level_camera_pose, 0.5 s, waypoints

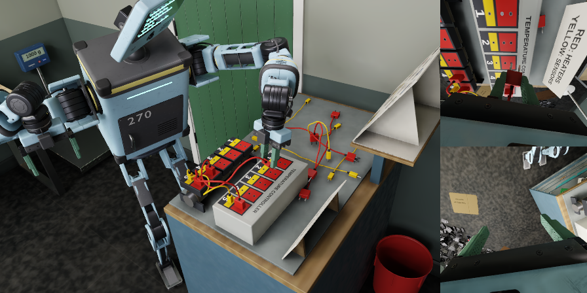R -536 626 822, 0 100 0, 85 0 52, 110. L 68 740 885, -13 99 -11, 62 0 -79, 31. Base. Camera 936, -7 60 80, 99 11 0
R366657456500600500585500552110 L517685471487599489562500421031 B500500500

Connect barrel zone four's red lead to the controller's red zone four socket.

L505688464457574449576499436018
